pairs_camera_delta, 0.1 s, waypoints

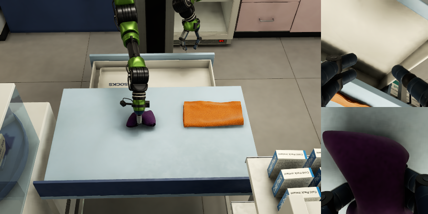R -95 64 1650, -1 65 76, 0 -76 65, 6, tips 0 -10 143, 12 12 145, -12 13 145. L 159 -325 1907, -6 92 39, 90 -12 41, 45, tips 0 32 146, 12 -31 147, -12 -31 147. Base. Camera 1433, 0 -65 -76

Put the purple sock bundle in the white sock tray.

R: position x=+0 y=-2 z=-2 rotation rx=-0.1 ry=+0.7 rz=+0.2 grip=-6 thumb thumb_x=+0 thumb_y=+6 thumb_z=-2 index index_x=+0 index_y=-6 index_z=-2 middle middle_x=+0 middle_y=-6 middle_z=-2 | L: position x=+0 y=+0 z=+0 rotation rx=-0.6 ry=-0.5 rz=+0.1 grip=+1 thumb thumb_x=+0 thumb_y=+1 thumb_z=+0 index index_x=+0 index_y=+0 index_z=+0 middle middle_x=+0 middle_y=+0 middle_z=+0 | base forward=+0 left=+0 turn_left=+0.0
